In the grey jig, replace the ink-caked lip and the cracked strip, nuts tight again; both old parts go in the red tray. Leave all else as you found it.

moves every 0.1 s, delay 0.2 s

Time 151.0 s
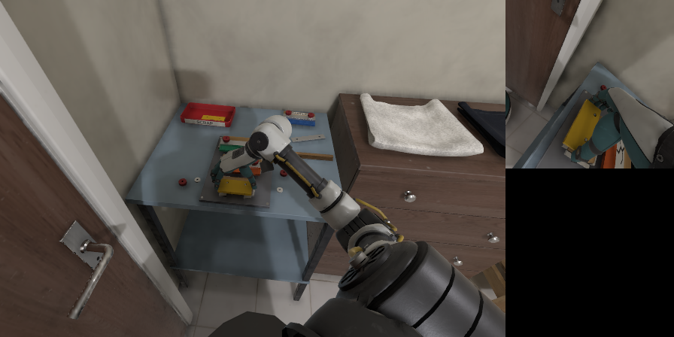C545 R491636370498600498400498503096t515487622i521599626m504598625r488596621l473593608e564610313 E461544

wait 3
Rt500507502i499494501m500497501r500497500
Rt500513503i499490502m500495501
R500499498t500515503r500496501
R500501498t500519504i500486500m500491499l499499501
R499503499t500520505l499497501
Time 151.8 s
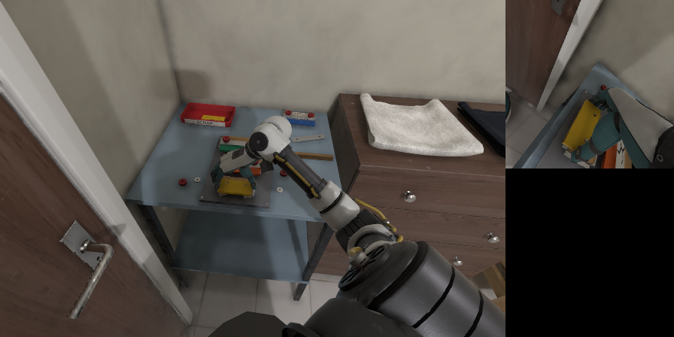C545 R491636370498600498400498503096t515486622i521598626m504597626r488595621l473593608e563610313 E461544

R499504499m500492500r501497500
R500504499500500499500i500489501r501498500
R500504499
R500504499
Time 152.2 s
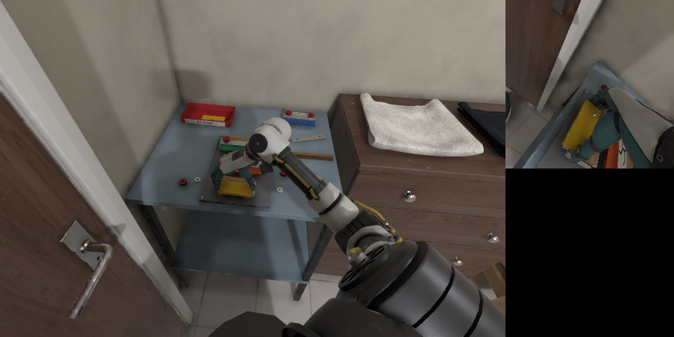C545 R491638370498600498400498503095t515486622i521596625m504595625r488594622l472590609e563611312 E461544

R500504498t500515504i500491501m500495500r500498500
R501503498t500501500i500498500m500499500r500499500
R501504499t500493498i500502500m500502500r500502500l500501500
R501504499t501491497i500505500m500504500r500504500l500503499
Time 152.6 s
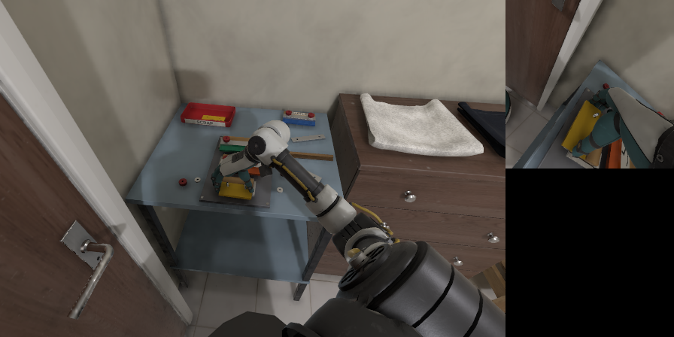C545 R491639370499600499400499503087t515493625i521595625m504595625r488594622l472590609e562612312 E461544

Rt501490496i500506500m500506500r500506500l500505498
Rt501483491i500515495m500516497r500517496l500515492
Rt497488492i500512495m500514496l500519489
Rt499498498
